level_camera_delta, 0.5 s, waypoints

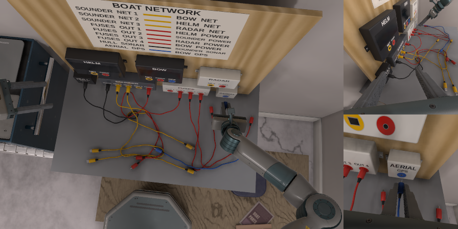R 235 1184 292, 7 74 67, 99 0 -11, 15. L -459 1004 289, 76 59 28, 35 0 -94, 77. Base. Camera 1271, 0 98 21, 100 0 0

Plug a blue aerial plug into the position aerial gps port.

R501497527499499501485 L500500500 B500500500
